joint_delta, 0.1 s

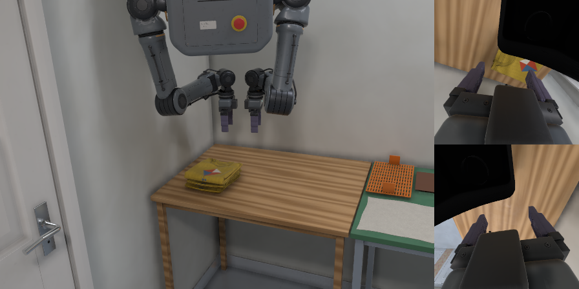R joints -18 -10 -1 114 -57 -101 -23, 290 -135 235, -2 1 -100, 98 -21 -2, 92. L joints -4 -7 -27 97 -47 -102 -29, 317 -14 235, -1 1 -100, -98 22 2, 92. Torso joints 698. Base. Camera -1493 19 841, 93 1 -36, -1 -100 -5

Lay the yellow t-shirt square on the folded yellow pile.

R480506499528520501471500 L489503481518506496522500 B500500500
